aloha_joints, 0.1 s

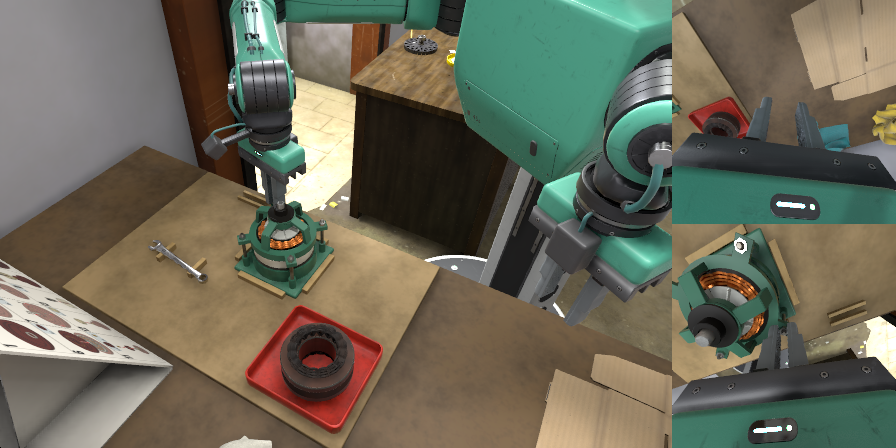R joints 90 30 -90 103 90 -91 -126, 554 -82 917, -1 -1 -100, 33 -94 0, 10. L joints 112 75 -88 128 109 -105 55, 406 352 1061, -1 0 -100, 0 100 0, 30. Torso joints 565. Base. Camera 754 502 1446, -35 -63 -69, -89 46 2
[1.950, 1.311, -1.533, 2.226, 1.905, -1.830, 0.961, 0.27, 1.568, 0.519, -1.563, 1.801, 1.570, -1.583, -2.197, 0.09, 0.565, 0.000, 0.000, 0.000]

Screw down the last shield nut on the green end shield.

[1.950, 1.311, -1.533, 2.226, 1.905, -1.831, 0.961, 0.27, 1.563, 0.523, -1.557, 1.804, 1.568, -1.581, -2.285, 0.00, 0.566, 0.000, 0.000, 0.000]
